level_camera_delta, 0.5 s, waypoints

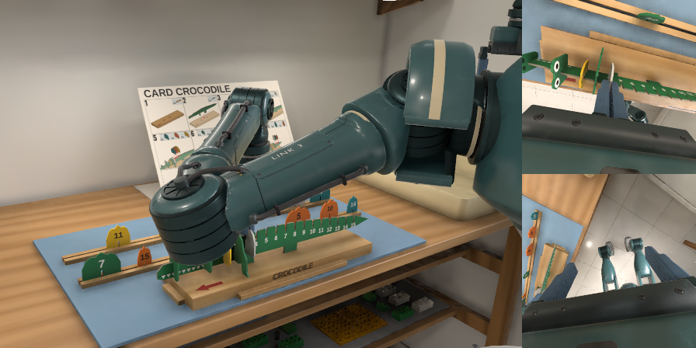R 475 139 968, 0 100 0, 97 0 -24, 110. L -10 365 833, 0 100 1, 81 -1 58, 2. Base. Camera 469, 1 31 95, 100 -4 0

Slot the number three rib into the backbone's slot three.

L500502500500500500498 B500500500
